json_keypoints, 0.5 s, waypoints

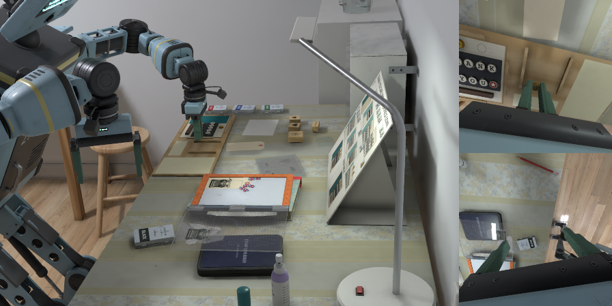R 437 -337 253, -2 -2 -100, -94 -35 2, 110. L 447 382 47, -1 0 -100, 1 -100 0, 14. Base. Camera 936 -1486 808, -19 90 -40, 98 17 -7
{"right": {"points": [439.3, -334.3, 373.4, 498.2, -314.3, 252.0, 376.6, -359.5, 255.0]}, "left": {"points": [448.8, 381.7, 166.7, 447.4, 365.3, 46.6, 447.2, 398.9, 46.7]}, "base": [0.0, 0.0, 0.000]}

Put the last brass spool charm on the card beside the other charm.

{"right": {"points": [439.5, -334.8, 373.6, 498.7, -314.3, 252.3, 376.8, -359.4, 254.9]}, "left": {"points": [490.4, 489.9, 157.6, 489.2, 480.3, 37.6, 488.9, 500.3, 37.7]}, "base": [-0.2, 0.5, 0.000]}
